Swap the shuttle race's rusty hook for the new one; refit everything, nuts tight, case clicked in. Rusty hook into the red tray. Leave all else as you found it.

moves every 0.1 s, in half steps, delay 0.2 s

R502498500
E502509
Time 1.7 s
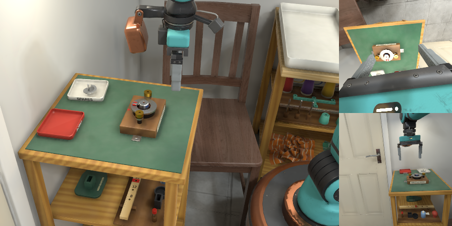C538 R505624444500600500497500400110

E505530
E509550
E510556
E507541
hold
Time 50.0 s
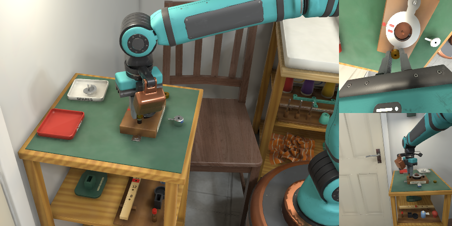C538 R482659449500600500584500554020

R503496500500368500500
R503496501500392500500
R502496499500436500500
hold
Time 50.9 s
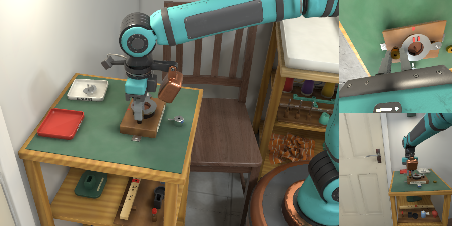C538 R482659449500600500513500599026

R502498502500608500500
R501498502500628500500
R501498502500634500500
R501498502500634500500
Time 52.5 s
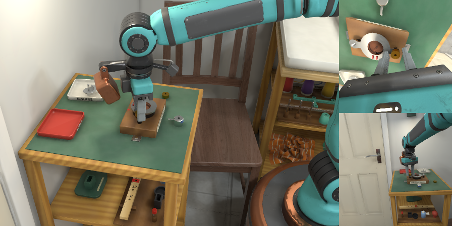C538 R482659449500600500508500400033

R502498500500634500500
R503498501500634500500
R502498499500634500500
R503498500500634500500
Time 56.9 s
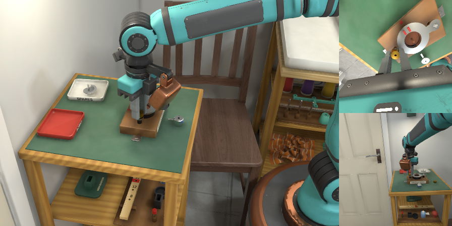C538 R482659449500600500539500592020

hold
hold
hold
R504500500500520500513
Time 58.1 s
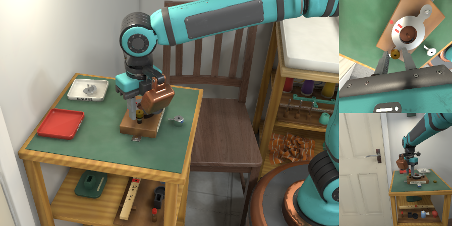C538 R482659449500600500590500543033

R502498500500634500500
R502498500500634500500
R502498502500634500500
R503498501501634502500
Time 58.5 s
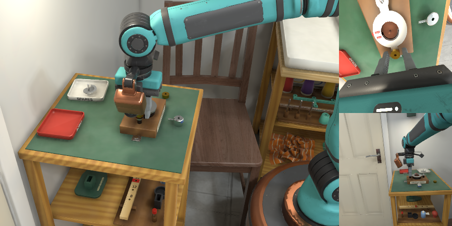C538 R482659449501600500589500454033

R503496501501634502500
R503496500499632501500
R503496499499632502500
R502498501500634500500
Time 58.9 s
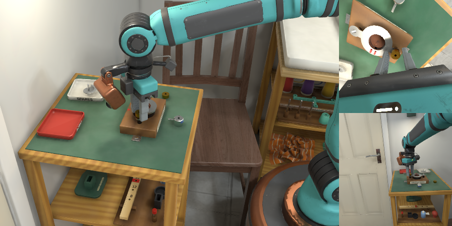C538 R482659449500600500537500407033

R502498500500634500500
R500498500500634500500
R502498500500634500500
R502498499502634499500
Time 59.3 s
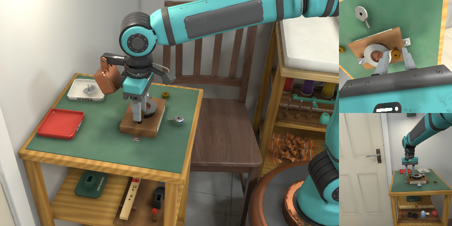C538 R482659449500600499458500409033

R502498499502634499500
R502498501500632500500
R502498501500634500500
R502498501500634500500
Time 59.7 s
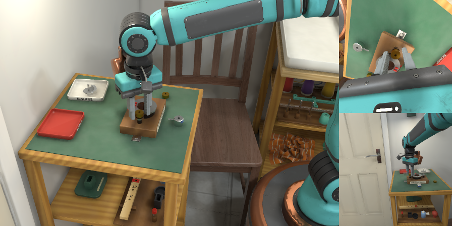C538 R482659449500600500402500479033

R502498500500634500500
R502498500500634500500
R503496501500626500500
R500496500500588500500
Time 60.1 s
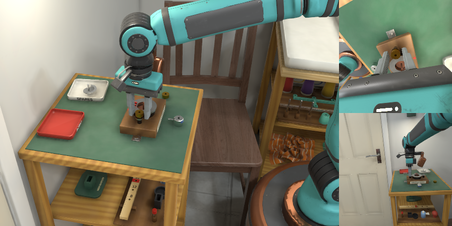C538 R482659449500600500412500548033

R500498500500544500500
hold
hold
hold
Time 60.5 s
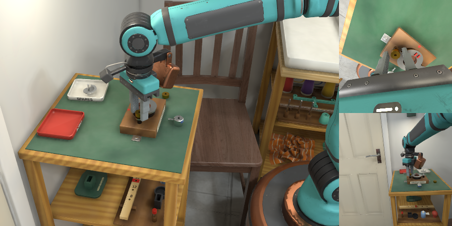C538 R482659449500600500438500578033

R503496500500480500467
R503496500500454500500
R503496500500418500500
R503496500500390500500
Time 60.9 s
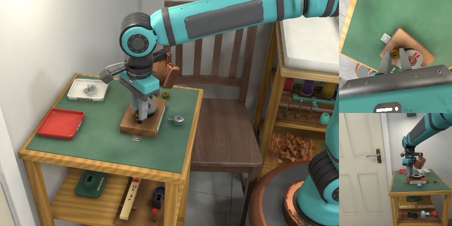C538 R482659449500600500430500571020

R503496500500374500500
R503496501500368500500
R502496501500366500500
R502496500500366500500
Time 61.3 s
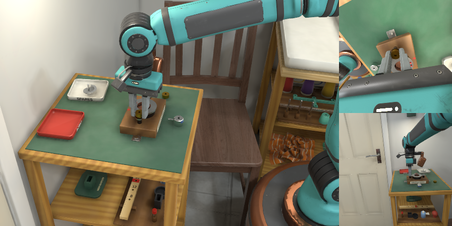C538 R482659449500600500400500508020

R502496500500366500500
R502496501500366500500
R502496501500366500500
R503496500500366500500
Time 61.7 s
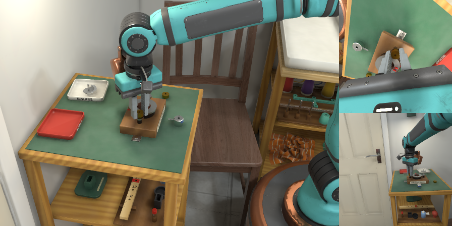C538 R482659449500600500426500433020

R503496500500366500500
R503496501500366500500
R502496502500366500500
R502496500500366500500
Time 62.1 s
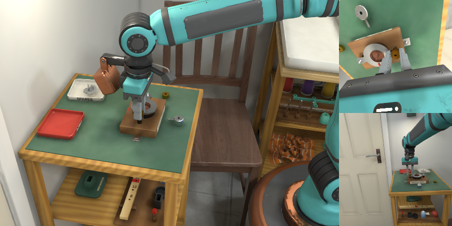C538 R482659449500600500499500400020

R502496500500368500500
R502496501500368500500
R502496501500366500500
R503496500500366500500
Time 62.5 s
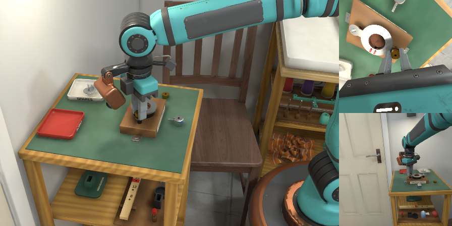C538 R482659449500600500572500430020

R503496501500366500500
R503496501500366500500
R502496502500366500500
R502496500500366500500
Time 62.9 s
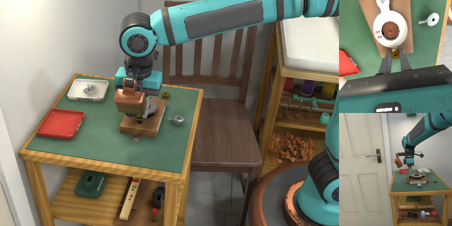C538 R482659449500600500600500505020

R502496501500366500500
R502496501500366500500
R502496501500366500500
R503496500500374500500
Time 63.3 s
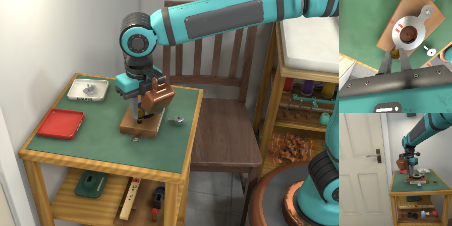C538 R482659449500600500565500576020

R503496501500412500500
R503496501500456500500
hold
hold
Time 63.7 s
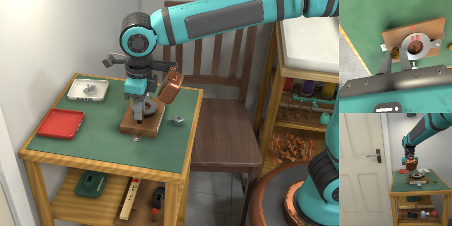C538 R482659449500600500512500599020

hold
R502496500500520500513
R502496500500544500500
R502496500500580500500
R502498502500608500500
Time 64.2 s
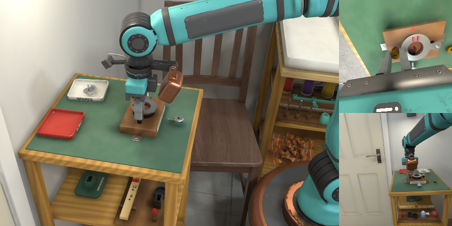C538 R482659449500600500521500598033

R503498501500628500500
R503498501500634500500
R503498500500634500500
R502498501500634500500
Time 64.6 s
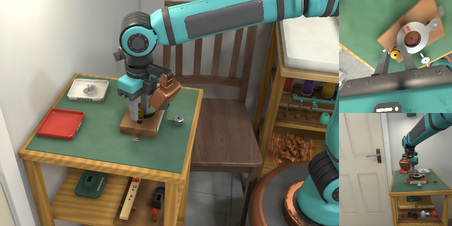C538 R482659449500600500573500568033

R502498501500634500500
R502498500500634502500
R502498500500634502500
R502498500500632502500
